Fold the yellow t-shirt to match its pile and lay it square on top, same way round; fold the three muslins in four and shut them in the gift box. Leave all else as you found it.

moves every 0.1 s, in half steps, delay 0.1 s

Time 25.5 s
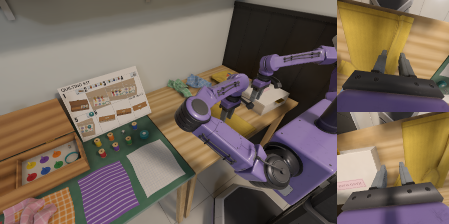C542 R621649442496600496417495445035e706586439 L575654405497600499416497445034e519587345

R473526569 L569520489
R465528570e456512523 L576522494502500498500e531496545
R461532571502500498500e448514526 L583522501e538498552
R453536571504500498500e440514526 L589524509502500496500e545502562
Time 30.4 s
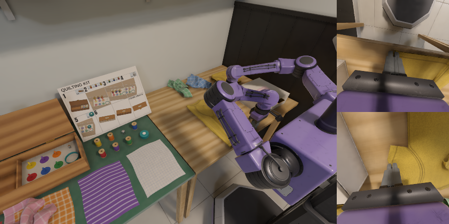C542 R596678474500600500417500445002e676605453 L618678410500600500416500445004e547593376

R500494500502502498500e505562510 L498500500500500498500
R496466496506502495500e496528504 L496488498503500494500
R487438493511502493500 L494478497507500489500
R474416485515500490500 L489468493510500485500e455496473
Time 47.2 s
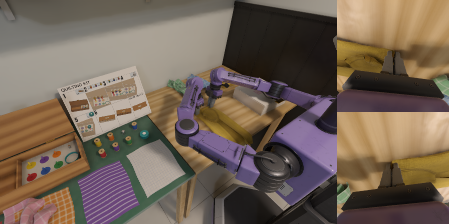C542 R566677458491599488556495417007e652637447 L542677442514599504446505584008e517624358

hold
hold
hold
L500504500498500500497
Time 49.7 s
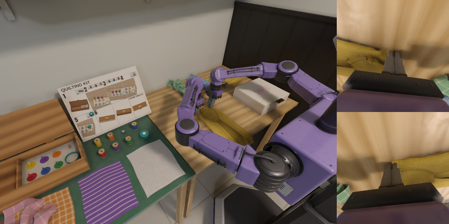C542 R566677458491599488556495417004e651605447 L542677442515599503446505584005e518624359

hold
hold
R500506502
hold
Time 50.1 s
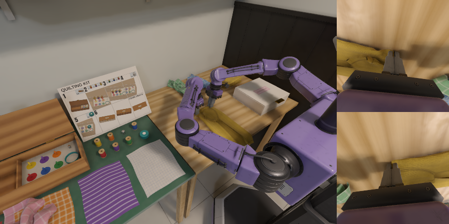C542 R566677458491599488555495417004e650603446 L542677442515599503446505584005e518624359

hold
R502492500502500500500 L502490498502500502500
R504476496504500502500 L504474496504500504500
R507452489506500503500 L507452489507498505500
R512434483509502505500 L512434483509498505500
R517422474511502507500 L517422474511498507500
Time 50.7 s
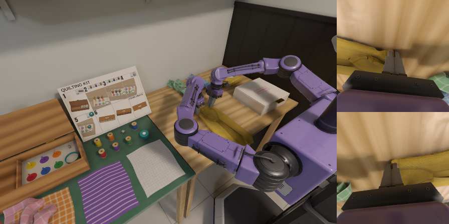C542 R567674458490599489555497417004e652600446 L542674442513599505446503584004e517622357

R521420468513502509500 L521420468513498509500e480462466
R526422463515502510500 L524422461513498511500
R530426457515502510500 L528426457515498510500
R533432450515504510500e559442484 L533430450515498510500
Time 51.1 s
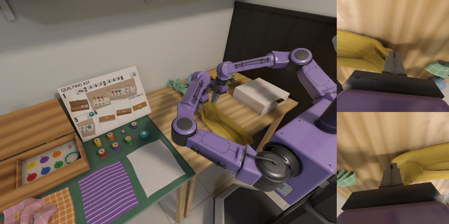C542 R569662454486599496554505416004e659590444 L545662438509599512445495583004e514616352

R536440444515504508500e558448482 L536438444515498508500
R540448439515504508500 L540448439515498508500
R540458439515502508500 L538458440513498509500
R529470455 L529472455511498507500
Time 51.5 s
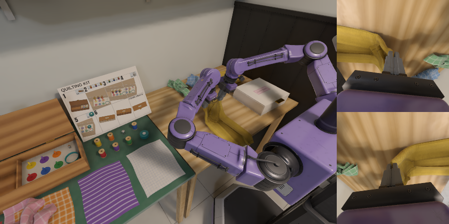C542 R575652446480598505552515416004e668581441 L550652429503598521444485582004e510610344

R517484474506500503500
hold
hold
hold
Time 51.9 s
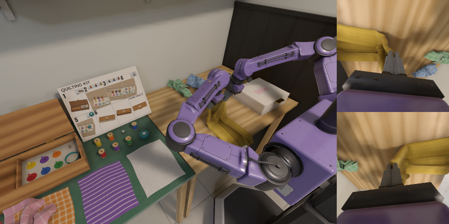C542 R579648440477597510551521417004e673577439 L554648424500597525444479580004e509608340

hold
hold
hold
L500500500
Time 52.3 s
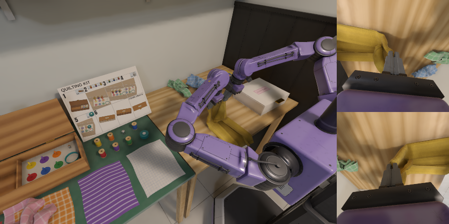C542 R579648440477597510551521417004e673577439 L554648424500597525444479580004e509608340

hold
hold
hold
hold
B495500500
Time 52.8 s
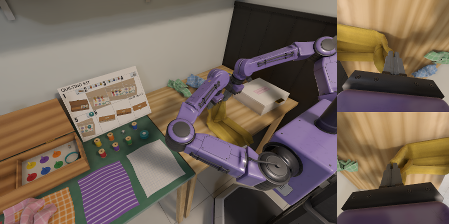C542 R579648440477597510551521417004e673577439 L554648424500597525444479580004e509608340

B482500500
B465500500
B451500500
B446500500
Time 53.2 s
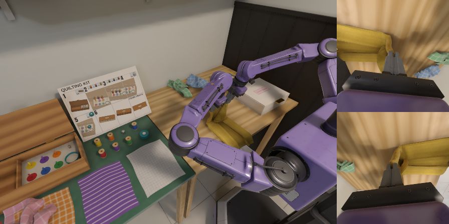C542 R583649433478597509551520417004e676577433 L558649417501597524444480580004e513608335

B450500500
B462500500
B479500500
hold
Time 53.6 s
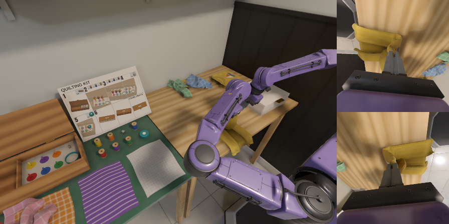C542 R594648416477597510551521417004e687577417 L569648400500597526444479580004e523607318

hold
hold
hold
hold
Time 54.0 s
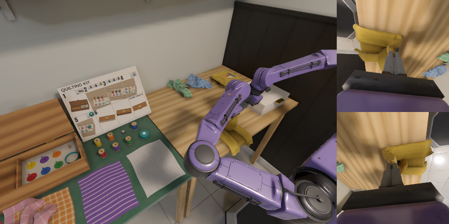C542 R593648417478597510551520417004e688577415 L569649401500597525444480580004e524608317

hold
hold
hold
hold
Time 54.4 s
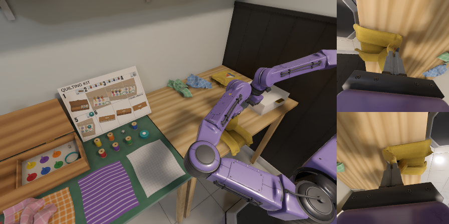C542 R593648417477597510551521417004e688577415 L569648401500597525444479580004e524608317

hold
hold
hold
R516506478505502506500 L514506478505498506500
R530512457511502513500 L530512459511498511500
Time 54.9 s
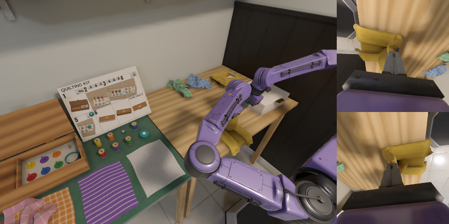C542 R593648417477597510551521417004e688577415 L569648401500597525444479580004e524608317

R542524439516504514500 L540524441516498514500
R545534435518504514500e532474478 L545534435518498514500e489506469
R542546437515504510500e518476478 L542546437515498512500e489514473
R538554442515502510500e506476477 L538554442515498510500e490518479
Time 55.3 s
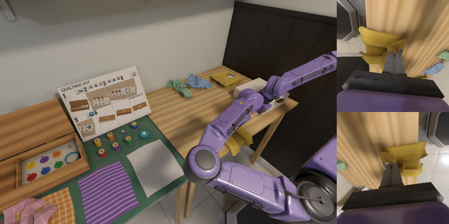C542 R599652408470594518548531418004e693573413 L575652392493594533445469577004e523607313

R536558446513502509500e493476475 L534558446513498509500e492518485
R534558446511502509500 L535558448511498507500e495520492
R531558452509502505500 L531554452509498505500
R526554461507502505500 L526552461507498505500
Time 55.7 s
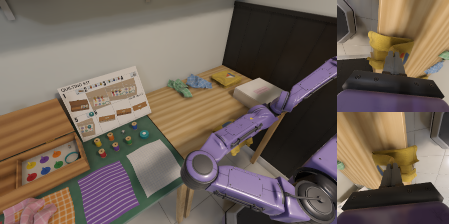C542 R605661399466591526545539420004e693569409 L581661384488591539446461574004e522610310

R519548474506500503500 L517548474
R512540483506500503500 L512540483504500504500
R507526489 L507526491
L504514496
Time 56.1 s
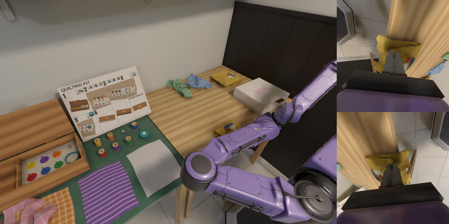C542 R608669395464589529544543421004e687567406 L584669379485590542446457573004e521613311

hold
hold
hold
hold
hold
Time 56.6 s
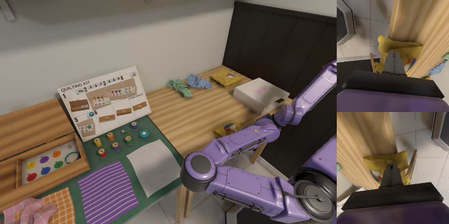C542 R608669395464589529544544421004e686567406 L584669379485589542446457573004e521613311

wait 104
R507508491494500497500 L507508489496500496500
R512514483487498493500 L512514481489502493500
R512514483487498491500 L512514479489502493500
R509510487
L503504494
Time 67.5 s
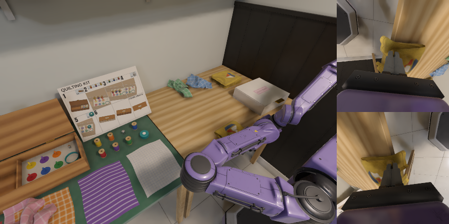C542 R609671393466591525545539420004e687568407 L585671377488591539446461574004e521614310

hold
hold
hold
hold
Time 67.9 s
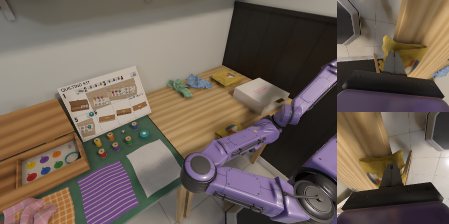C542 R610671392468592523546537419004e687568407 L585671376489592538446462575004e521614310

hold
R500500500500500500518 L500500500500500500518
hold
hold
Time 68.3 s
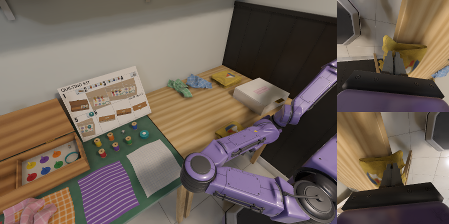C542 R610672392468592523546537419013e687568407 L585671376489592538446462575021e521614310

hold
hold
hold
hold
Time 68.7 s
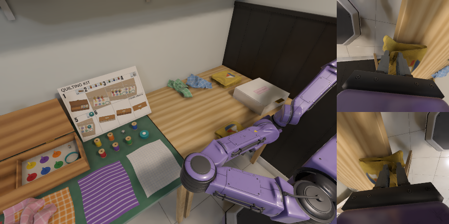C542 R610672392468592523546537419022e687568407 L585671376489592538446462575022e521614310

hold
hold
hold
hold
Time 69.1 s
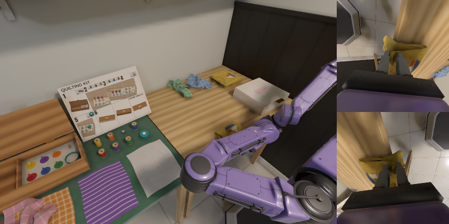C542 R610672392468592523546537419022e687568407 L585671376489592538446462575022e521614310

hold
hold
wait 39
B498500500
B488500500
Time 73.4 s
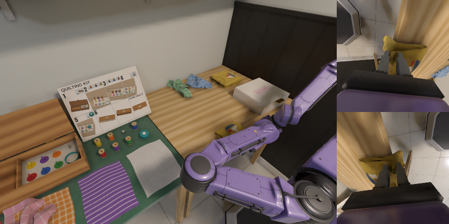C542 R610672392468592523546537419022e687568407 L585671376489592538446462575022e521614310

B472500500
B458500500
B452500500
B458500500
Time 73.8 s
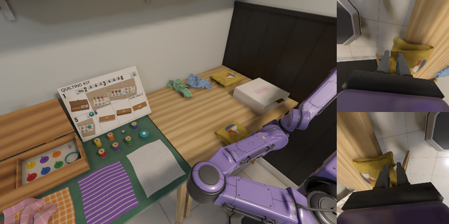C542 R616672382468592523546537419022e692568400 L592672366489592538446463575022e526614302

B473500500
hold
hold
hold
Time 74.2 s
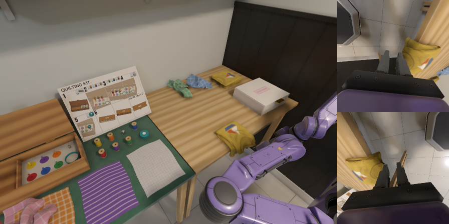C542 R621671374467591524546537419022e698568389 L597671358489592538446462575022e533614292

hold
hold
hold
hold
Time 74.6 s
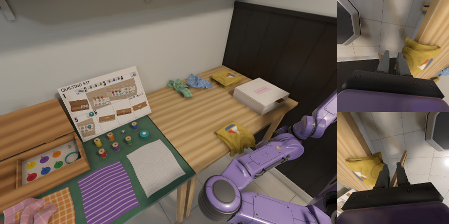C542 R621671374467592524546537419022e698568390 L597671358489592538446462575022e532614293

hold
hold
hold
hold
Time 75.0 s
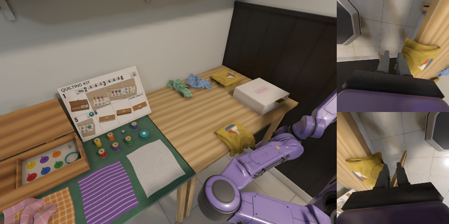C542 R621672374468592523546537419022e698568390 L597671359489592538446462575022e532614293

hold
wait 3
R491504495509498505540 L486494499500500496540
R481510492515498510540 L472488501499498490540
R473514491524496514540 L460482500497498486540
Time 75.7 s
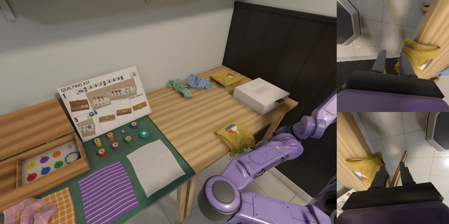C542 R620672374466590526546540421062e696568388 L595671359490592538445463575062e532614290

R471516489526498515532 L456480499497498486532
R473514491526496515500 L454482499497498486500
R475514493526496515500 L455482497497498486500
R475514493526496515500 L455484497497498486500
